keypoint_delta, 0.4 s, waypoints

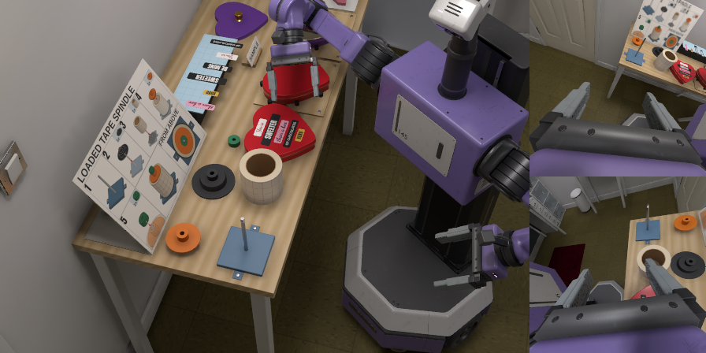R 21 1245 1206, 7 66 -75, -99 15 5, 94. L 302 1218 707, -77 61 18, 16 -10 98, 94. Base. Camera 1524, -3 79 61, 100 4 0

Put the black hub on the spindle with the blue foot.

R501500502499500500499499500 L500500501499500500499500500 B508500546
